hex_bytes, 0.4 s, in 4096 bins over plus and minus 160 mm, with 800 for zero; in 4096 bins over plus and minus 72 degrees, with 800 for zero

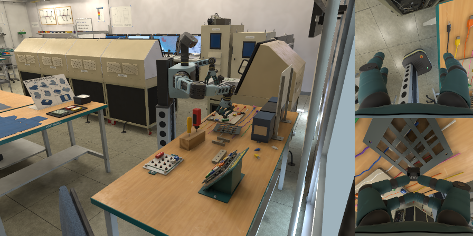R 322 596 1641, -8 98 20, -90 1 -43, 11, tips 19 -14 109, 19 14 109, -19 6 108, -19 -5 108. L 319 507 2300, 0 100 0, 71 0 -71, 112, tips 19 66 131, 19 -66 131, -19 -66 131, -19 66 131. Base. Camera 703, 0 35 94, 100 1 0

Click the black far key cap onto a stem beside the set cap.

C3CB5A68A893802A91FFF8008008008008008008008008008008008007FB8007FE800800800000800800800800800800800800800800800800800800800
